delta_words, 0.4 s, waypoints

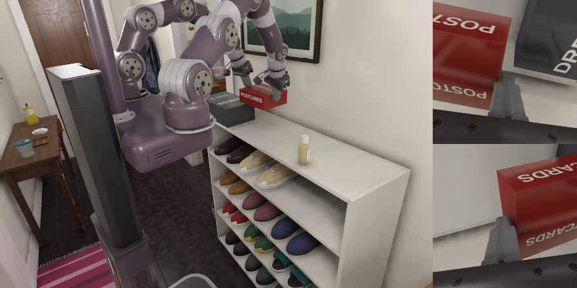R 221 357 1125, 8 91 41, -58 -29 76, 0. L 123 347 1289, 32 93 15, -52 4 86, 0. Camera 527, -4 44 90, 100 9 0

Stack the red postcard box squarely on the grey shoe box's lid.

R left 63 up 2 away 74 tipaway 1 cw 1 tipleft 1 L left 57 away 66 tipnear 1 cw 1
